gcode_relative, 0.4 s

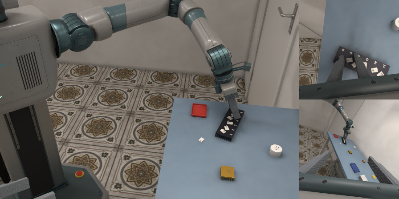R 614 -101 264, -9 97 -23, 88 18 43, 128. L 485 678 36, 20 30 -93, 83 -55 0, 32. Camera 1089 -144 792, -67 46 -58, 57 82 0

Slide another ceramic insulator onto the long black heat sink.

T1 G91 G1 X0.0 Y-0.1 Z0.0
T2 G91 G1 X0.0 Y-0.9 Z11.3 A-0.1 B0.2 C-0.2 S27.1
